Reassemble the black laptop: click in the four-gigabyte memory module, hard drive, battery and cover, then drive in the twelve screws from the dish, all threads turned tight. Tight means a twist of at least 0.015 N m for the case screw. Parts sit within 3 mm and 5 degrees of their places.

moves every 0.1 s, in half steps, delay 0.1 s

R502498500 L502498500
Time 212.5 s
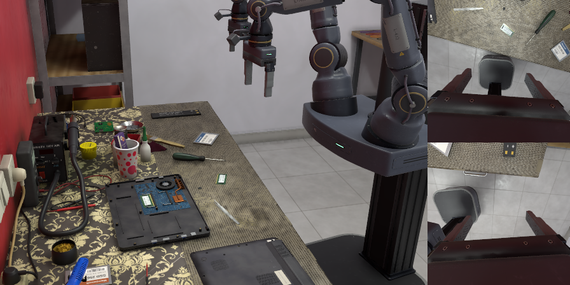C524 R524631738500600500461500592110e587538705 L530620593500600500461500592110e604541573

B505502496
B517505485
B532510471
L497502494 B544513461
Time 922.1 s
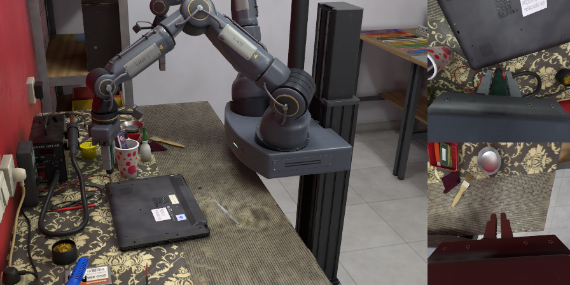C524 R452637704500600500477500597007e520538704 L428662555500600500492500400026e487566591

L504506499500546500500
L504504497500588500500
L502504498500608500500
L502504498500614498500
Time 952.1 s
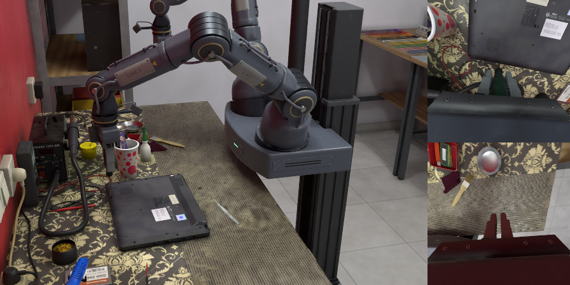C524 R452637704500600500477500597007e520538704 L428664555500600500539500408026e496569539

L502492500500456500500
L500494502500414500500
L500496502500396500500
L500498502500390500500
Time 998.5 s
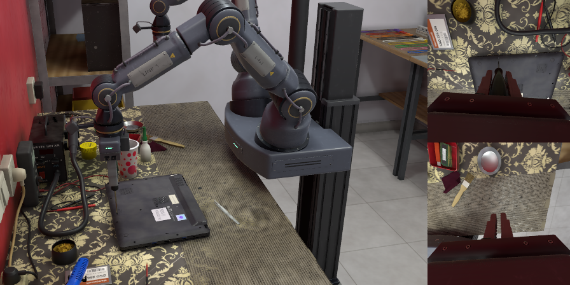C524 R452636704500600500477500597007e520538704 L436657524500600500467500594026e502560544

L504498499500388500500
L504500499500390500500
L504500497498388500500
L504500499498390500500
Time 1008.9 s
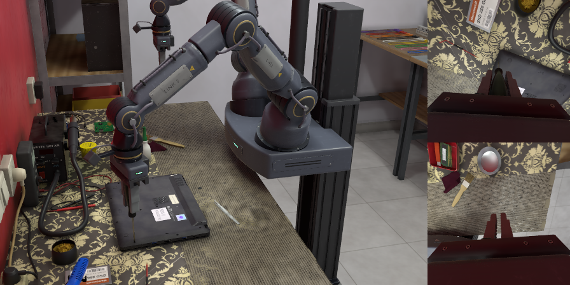C524 R452636704500600500477500597007e520538704 L450663503500600500465500594026e509562532

L504504501500612500500
L504504501500612500500
L504504501500614500500
L504504501500612500500
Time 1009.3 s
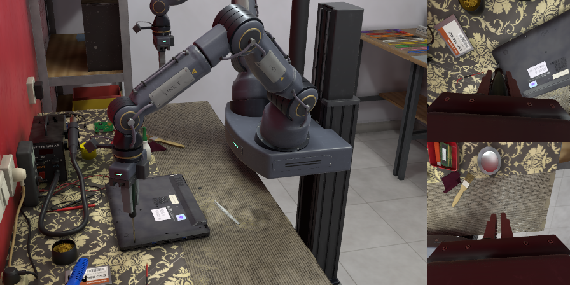C524 R452636704500600500477500597007e520538704 L450663503500600501546500589026e513564527

L504504501498614500500
L504504499498614500500
L506504499500616500500
L506504499500614500500
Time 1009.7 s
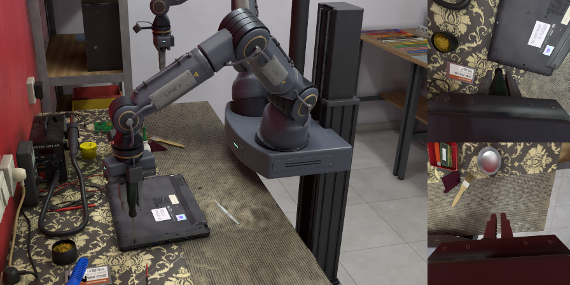C524 R452636704500600500477500597007e520538704 L451663503500600500596500527026e516566523

L506506499500614500500
L504506499500614500500
L504506497500614500500
L504504497500606500500
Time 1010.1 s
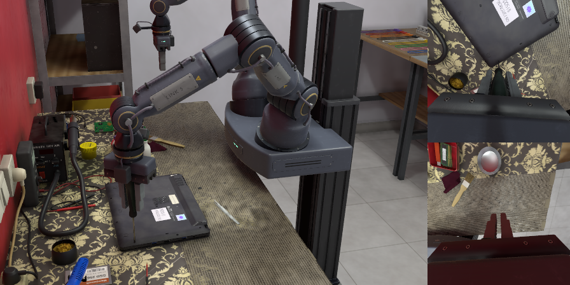C524 R452636704500600500477500597007e520538704 L451663503500600500584500446026e518568519

L504504499500566502500
L504504499500526502500
L504504499500506500500
hold
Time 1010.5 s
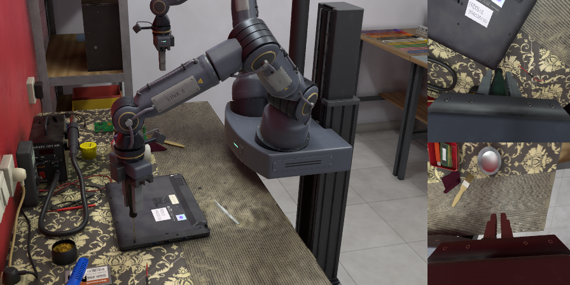C524 R452636704500600500477500597007e520538704 L451663503500600501565501424026e520569518

hold
L502498502
L502494502498494500500
L502492502498454500500
L500494502500412500500
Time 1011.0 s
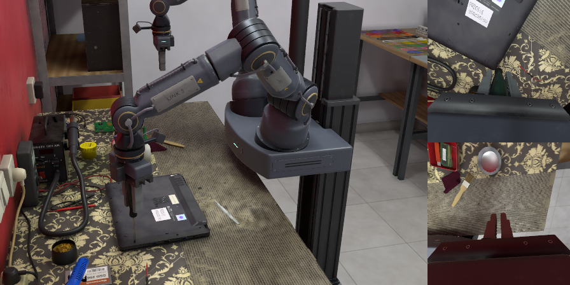C524 R452636703500600500477500597007e520538704 L451663503500600500569500428026e520568519

L500496502500392500500
L500498500500392500500
L500498500500390500500e488494514
L500498500500386500500
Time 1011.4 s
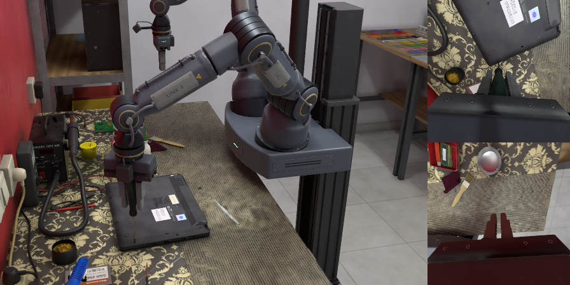C524 R452636704500600500477500597007e520538704 L451662503500600500600500498026e517566522

L500498502500388500500
L498498502500390500500
L500498500500390500500
L500498498500388500500
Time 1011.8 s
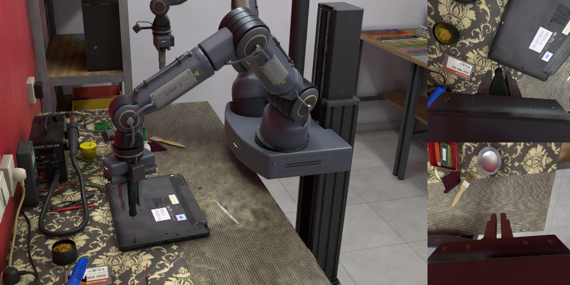C524 R452636704500600500477500597007e520538704 L451662503500600500568500573026e514564527

L502498498500390500500
L502498500500388500500
L502498500500390500500
L500498500500390500500
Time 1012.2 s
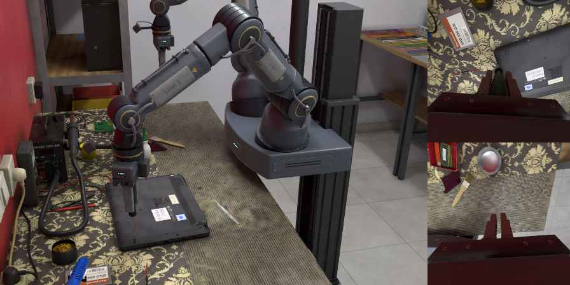C524 R452636704500600500477500597007e520538704 L450662503500600500492500600026e511562531

L502498498500388500500
L502498498500390500500
L504498499500390500500
L504498499500388500500
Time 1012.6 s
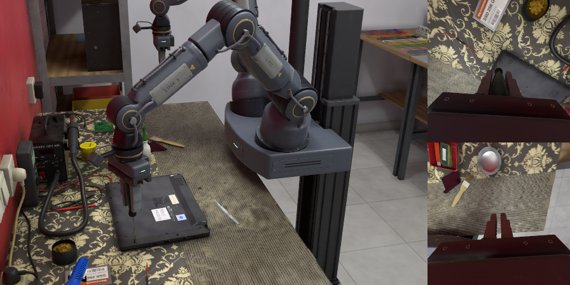C524 R452636704500600500477500597007e520538704 L450662502500600500428500569026e508561535

L504498499500388500500
L502498500500390500500
L502498502500388500500
L504500501500388500500
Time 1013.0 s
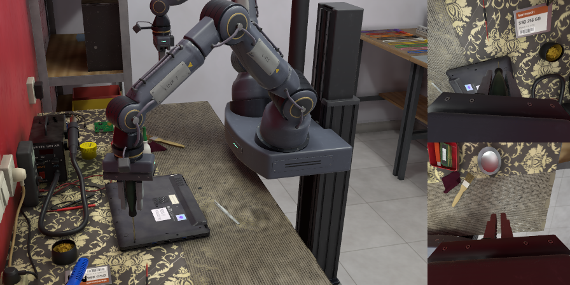C524 R452636704500600500477500597007e520538704 L451662502500600500402500482026e503560541

L504500501500390500500
L504498501500390500500
L504498501500388500500
L503498504500388500500
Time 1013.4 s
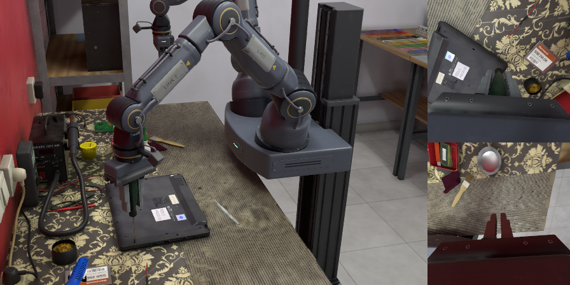C524 R452636704500600500477500597007e520538704 L451662502500600500438500422026e500561546

L503498504498388500500
L503500504498398498500
L502502502500436500500
L502504500500478500500
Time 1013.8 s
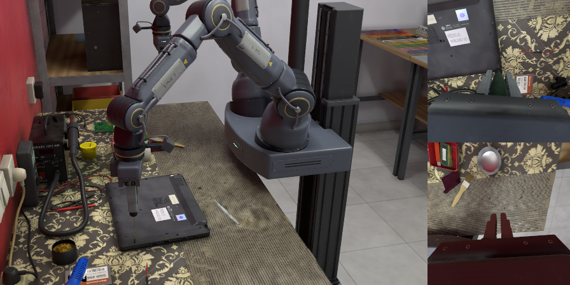C524 R452636704500600500477500597007e520538704 L451662503500600500515500401026e496562552

L502506500
L502504500500508500500
L502504500500546500500
L502504498500588500500
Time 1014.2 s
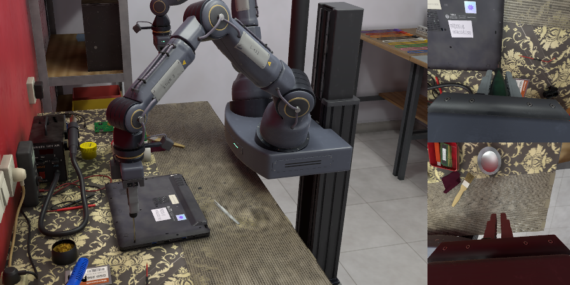C524 R452636704500600500477500597007e520538704 L451663503500600500518500402026e495562552

L502506498502608500500e524496462
L502506498502614500500
L502506498502614500500
L502506500500614500500
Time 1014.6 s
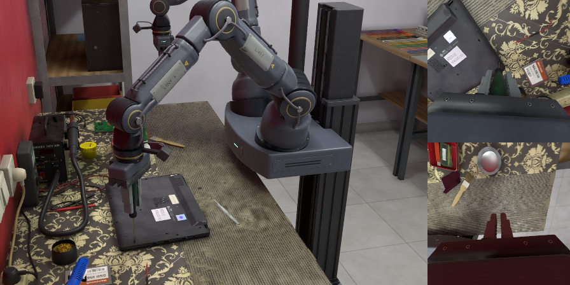C524 R452636704500600500477500597007e520538704 L451663502500600500444500417026e500561545

L502506500500614500500
L502506500502614500500
L502506500502614500500
L502506500502614500500
